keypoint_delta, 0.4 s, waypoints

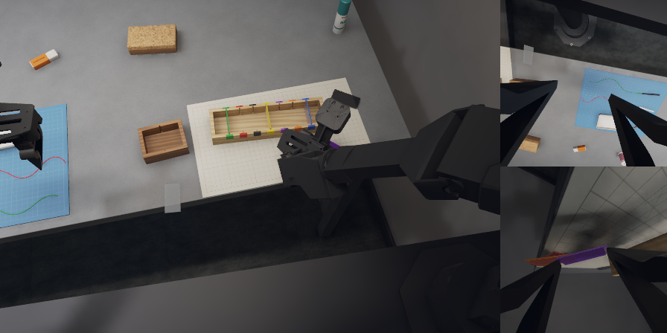R 164 749 394, 47 70 54, -80 8 59, 59. L -346 558 270, 4 100 -4, -99 3 -13, 66. Camera 767, 0 90 43, 100 0 0

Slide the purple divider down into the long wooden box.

R498492501497500501505500496 L501500501498500498499501498
